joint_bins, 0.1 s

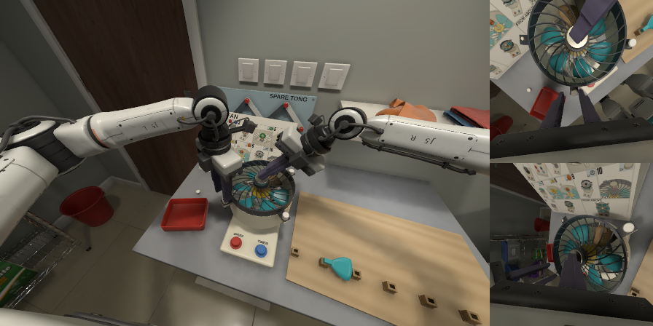R joints 94 32 -97 93 -69 50 -120, 502 23 221, 7 62 -78, -9 -78 -62, 0. L joints 83 35 -77 107 -93 100 -150, 428 129 201, 0 1 -100, -65 -76 -1, 35. Torso joints 391. Base. Head 10 42. Camera 150 14 586, 73 13 -67, 18 -98 0

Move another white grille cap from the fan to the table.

128 128 128 128 128 128 128 0 127 128 127 129 126 126 129 69 128 128 128 128 128 128
